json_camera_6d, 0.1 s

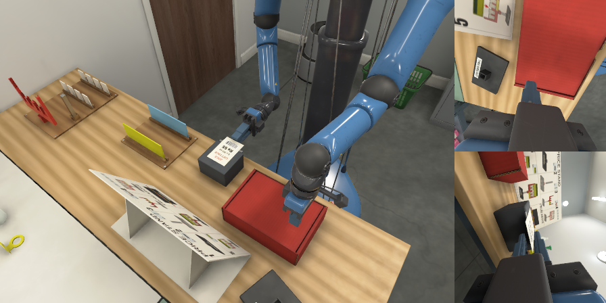R 33 -45 1131, -61 67 -42, -12 -61 -79, 18. L 180 182 833, -2 74 68, 60 -53 59, 0. Base. Camera 905, -7 -65 -76
{"right": {"position": [0.033, -0.045, 1.131], "rotation": [0.785, 0.430, -0.446, -0.117, -0.605, -0.788], "gripper": 0.018}, "left": {"position": [0.180, 0.182, 0.833], "rotation": [-0.797, -0.420, 0.434, 0.603, -0.533, 0.594], "gripper": 0.000}, "base": [0.000, 0.000, 0.000]}

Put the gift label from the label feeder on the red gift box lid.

{"right": {"position": [0.029, -0.040, 1.129], "rotation": [0.787, 0.428, -0.445, -0.117, -0.605, -0.788], "gripper": 0.018}, "left": {"position": [0.180, 0.182, 0.833], "rotation": [-0.797, -0.419, 0.434, 0.603, -0.532, 0.594], "gripper": 0.000}, "base": [0.000, 0.000, 0.000]}
